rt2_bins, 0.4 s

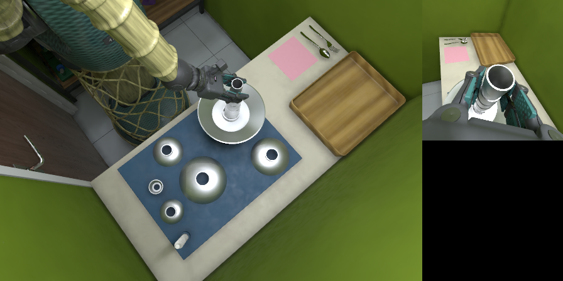R 562 208 342, 43 66 -62, 84 -54 1, 40. Camera 780 -78 1116, -18 15 -97, 63 78 0

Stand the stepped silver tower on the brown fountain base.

0 128 128 121 128 128 128 210
